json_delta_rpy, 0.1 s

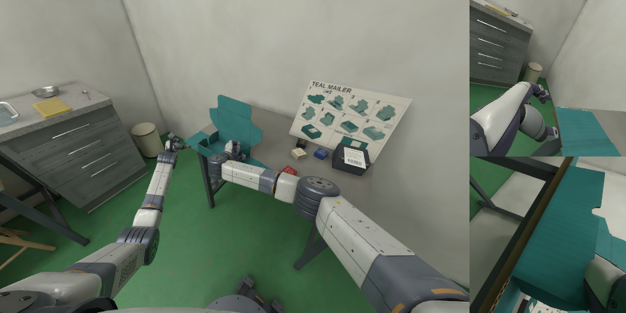R 687 31 837, 53 -75 -38, 81 58 -1, 0, tips 17 36 106, 20 50 107, 6 45 62, -10 43 56, -22 41 51. L 768 368 796, 81 -35 -47, -40 -92 0, 60, tips 15 -9 125, 23 -85 126, 6 -84 125, -10 -40 66, -21 -39 60. Base. Head 6 44. Camera 127 9 1341, 72 8 -69, 11 -99 0

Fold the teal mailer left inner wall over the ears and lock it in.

{"left": {"position": {"x": 1.3, "y": -3.3, "z": 10.5}, "rotation": {"roll": -0.5, "pitch": 0.4, "yaw": -0.5}, "grip": 0.62}}
